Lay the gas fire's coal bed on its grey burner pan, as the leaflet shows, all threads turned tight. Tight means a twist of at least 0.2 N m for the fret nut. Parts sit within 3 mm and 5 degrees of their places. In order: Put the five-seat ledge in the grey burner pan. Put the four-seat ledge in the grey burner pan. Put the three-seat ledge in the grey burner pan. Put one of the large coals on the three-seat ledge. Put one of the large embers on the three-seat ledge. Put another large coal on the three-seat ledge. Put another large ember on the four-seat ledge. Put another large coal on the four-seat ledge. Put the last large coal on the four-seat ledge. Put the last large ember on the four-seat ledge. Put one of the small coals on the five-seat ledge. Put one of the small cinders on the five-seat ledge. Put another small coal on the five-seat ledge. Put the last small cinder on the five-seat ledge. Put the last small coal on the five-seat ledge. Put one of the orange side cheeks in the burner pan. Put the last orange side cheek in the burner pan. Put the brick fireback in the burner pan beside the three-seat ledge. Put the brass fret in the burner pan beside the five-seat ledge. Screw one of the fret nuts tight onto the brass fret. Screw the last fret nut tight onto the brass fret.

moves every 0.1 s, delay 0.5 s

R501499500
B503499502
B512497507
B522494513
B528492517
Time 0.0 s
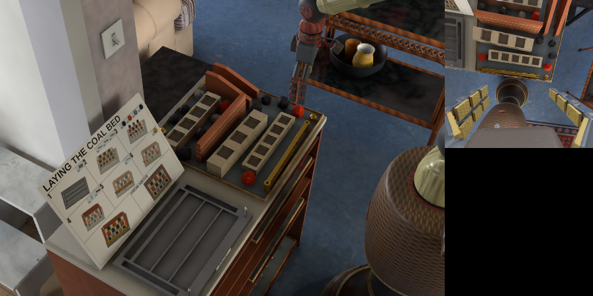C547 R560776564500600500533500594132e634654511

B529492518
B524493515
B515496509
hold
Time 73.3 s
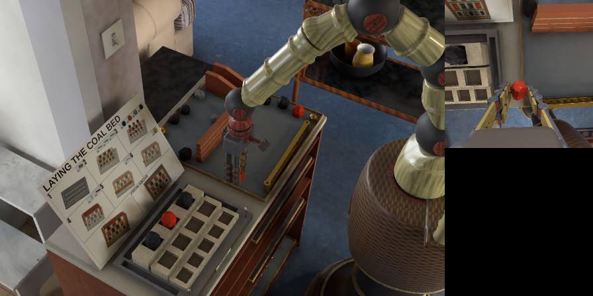C547 R511819515500600500550500587040e584673510

R487518485
R496514495
hold
R502498501500501501500
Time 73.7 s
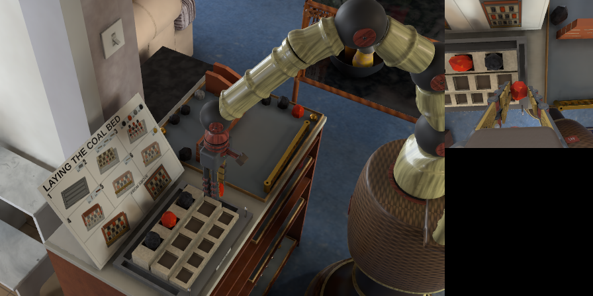C547 R496816499500600500550500587040e576676502

hold
hold
R500504501500499500500
R499508502
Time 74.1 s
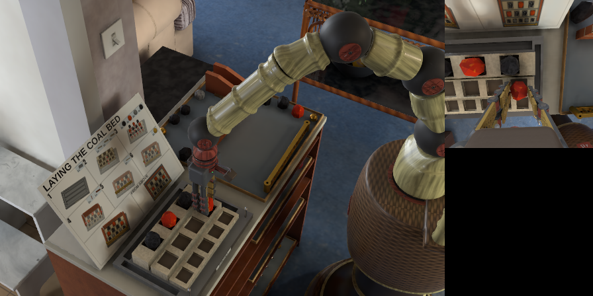C547 R490823492500600499550500587040e569682499

R500508502
R501503501
hold
hold
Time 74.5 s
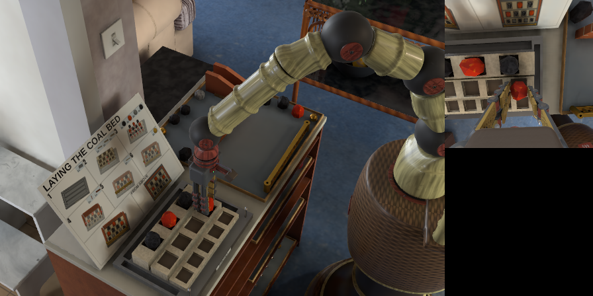C547 R491823492499600500551501586040e570682498

R501499501500500500514
R501499501
hold
hold
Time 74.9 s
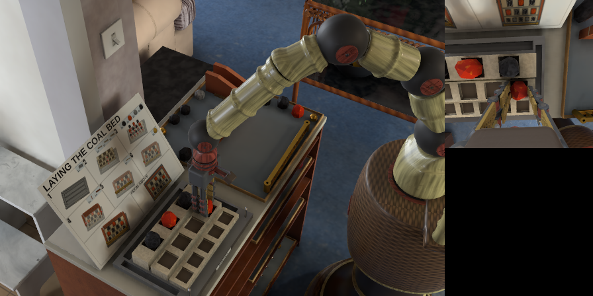C547 R490826493499600500550501586040e568684499

hold
hold
R502489501
R502474501
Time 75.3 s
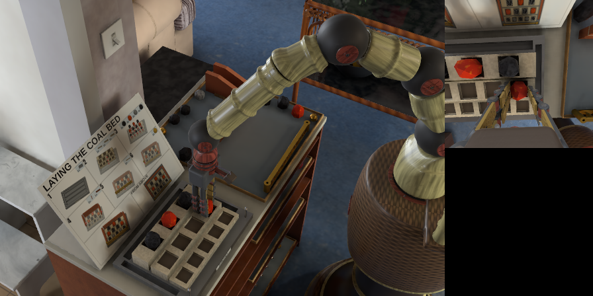C547 R490826493500600500550501586043e568684499

R506462510
R515461525
R522471540
R527484548
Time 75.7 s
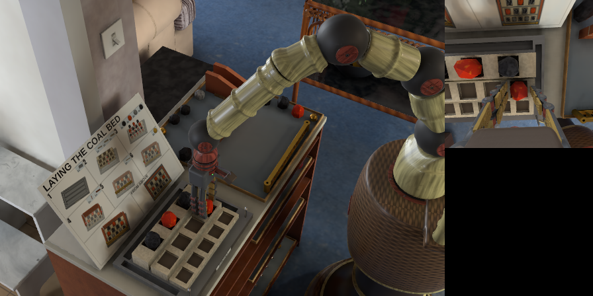C547 R490826493500600500550500586054e568684499

R529496551
R529501552
R529503552
R529504552
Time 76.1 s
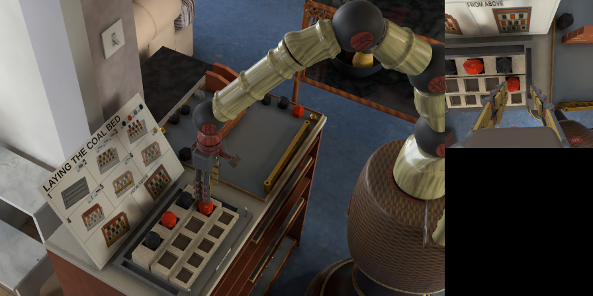C547 R494812499499600500550501586054e575677501

R529504552
R530504552
R530504553
R529504553
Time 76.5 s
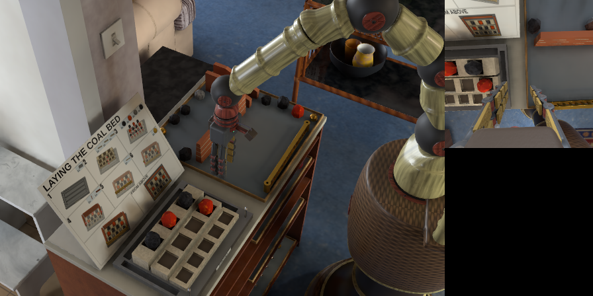C547 R505811520499600499550501586054e583672510

R529504552
R529504552
R529503552
R529503552
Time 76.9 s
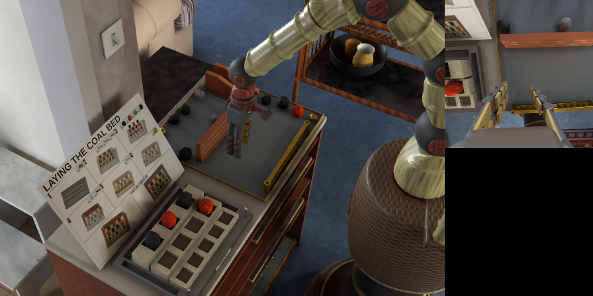C547 R516813542499600499550501586054e588670519

R528503552
R528504552
R529504552
R529504552
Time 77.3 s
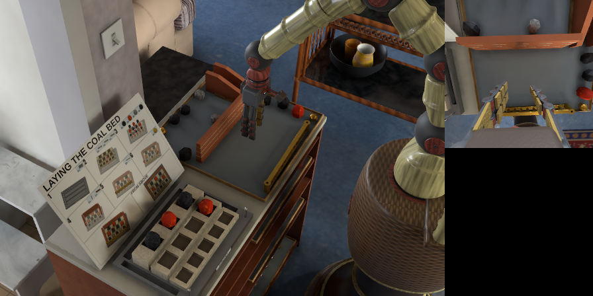C547 R527815563499600499550501586054e593670529

R528504552
R528506552
R525507546
R520509535
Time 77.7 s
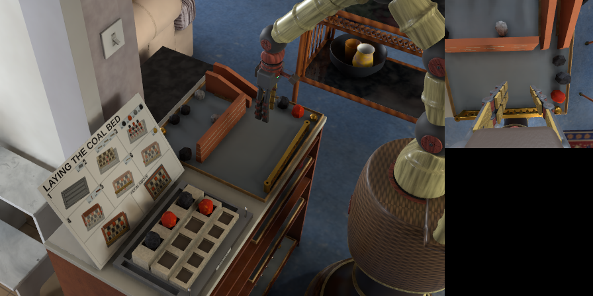C547 R539817585499600499550501586054e597672539

R512507521
R505503509
hold
hold
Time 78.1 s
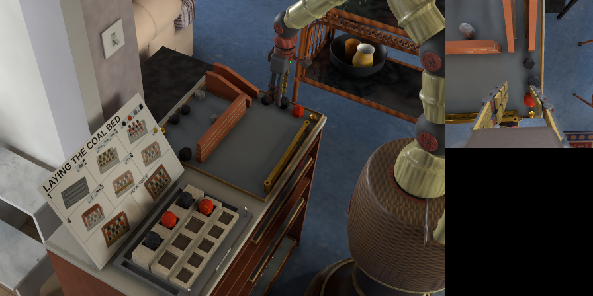C547 R550819606499600499550501586054e600675550

hold
hold
hold
R500498497
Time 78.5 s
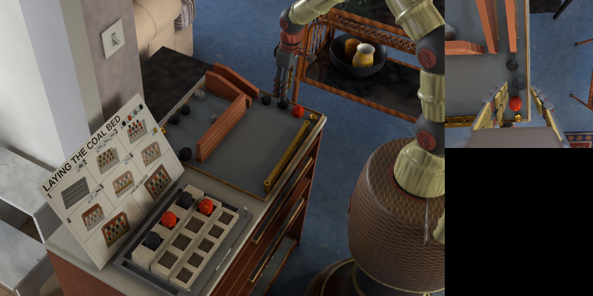C547 R554822615499600499550501586054e601679557

R500498497
hold
hold
R502512500
R502525500500499500500
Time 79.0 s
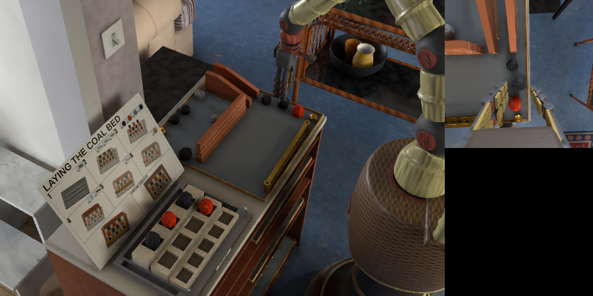C547 R554822615500600500550500586054e601679557

R502530499
R500522500
R501511499
hold
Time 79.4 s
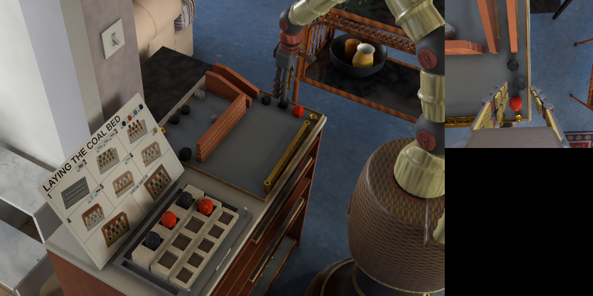C547 R554822614499600500550500586054e601678556

hold
R500498499
R500499499500500500460
R500499499500500500460
